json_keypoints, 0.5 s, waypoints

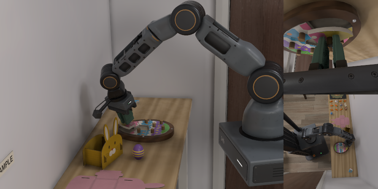R 477 -256 61, -29 -24 -93, 64 -77 0, 11. Base. Camera 617 1336 690, -12 -94 -32, -99 13 -3
{"arm": {"points": [511.1, -227.0, 172.2, 466.7, -243.7, 60.9, 486.8, -267.7, 60.9]}, "base": [0.0, 0.0, 0.000]}

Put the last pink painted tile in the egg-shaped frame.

{"arm": {"points": [512.3, -227.0, 163.7, 471.2, -246.9, 52.2, 484.0, -262.8, 52.2]}, "base": [-0.1, 0.0, 0.000]}
